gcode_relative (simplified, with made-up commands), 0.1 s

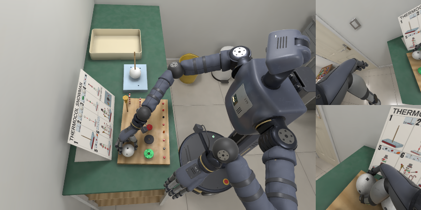R 656 82 55, -7 48 -88, 99 13 0, 63, tips 16 9 125, 23 90 128, 6 84 125, -10 40 59, -21 39 54. L 462 316 349, 0 0 -100, -92 -38 0, 96, tips 15 12 123, 21 -106 124, 4 -106 125, -13 -107 122, -28 -104 102. Base. Camera 619 469 1090, -12 -53 -84, -99 11 7

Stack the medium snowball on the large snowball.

T1 G91 G1 X0.0 Y0.0 Z6.0 A0.0 B0.0 C0.0 S47.7
